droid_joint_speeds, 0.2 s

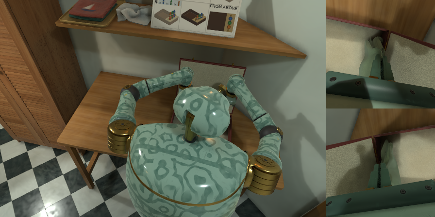R joints 67 19 -54 80 88 -119 -13, 586 -125 243, 27 3 -96, -95 -15 -27, 4. L joints 76 24 -72 85 95 -112 7, 564 120 242, 25 2 -97, 96 8 26, 4. Torso joints 395. Base. Camera -363 -33 1184, 64 19 -75, 30 -95 1

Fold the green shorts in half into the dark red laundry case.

[-0.19, 0.15, -0.04, 0.35, -0.10, 0.06, 0.13, 1.00, -0.11, 0.11, -0.08, 0.31, -0.12, 0.06, 0.18, 1.00, -0.003, 0.000, 0.000, 0.00]
